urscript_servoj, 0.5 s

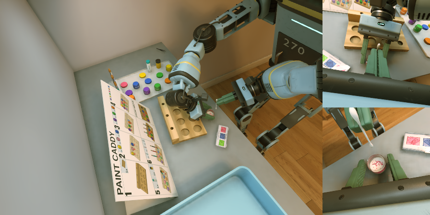R joints 97 10 -94 49 -57 99 -121, 468 -54 23, -71 27 -65, 36 93 -1, 47. L joints 130 -5 -134 125 18 -84 -42, 443 -44 102, 83 -31 -47, -35 -94 0, 1. Torso joints 410. Base. Camera 818 270 683, -19 -56 -80, -90 43 -8
servoj([1.7017, 0.1780, -1.6346, 0.8611, -0.9928, 1.7193, -2.1090]) # right
rq_move(146) # right
servoj([2.2732, -0.0907, -2.3372, 2.1759, 0.3081, -1.4598, -0.7376]) # left
rq_move(252) # left
set_torso([0.410])
set_base([0.000, 0.000, 0.0000])

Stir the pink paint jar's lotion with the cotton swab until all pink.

servoj([1.6985, 0.1740, -1.6400, 0.8519, -0.9952, 1.7172, -2.1171]) # right
rq_move(183) # right
servoj([2.0798, -0.0238, -2.3182, 2.0503, 0.1557, -1.4696, -0.8648]) # left
rq_move(255) # left
